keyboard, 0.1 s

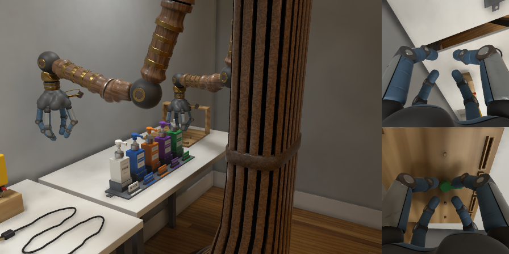R -62 636 1990, 0 100 0, -95 0 -31, 46, tips 0 -33 179, 32 0 179, 0 33 179, -33 0 179. L -527 463 1378, 0 100 0, 99 0 -10, 50, tips 0 35 178, 34 0 179, 0 -35 179, -35 0 179. Base. Camera 698, 0 30 95, 100 0 0

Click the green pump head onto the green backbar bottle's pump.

R> f6
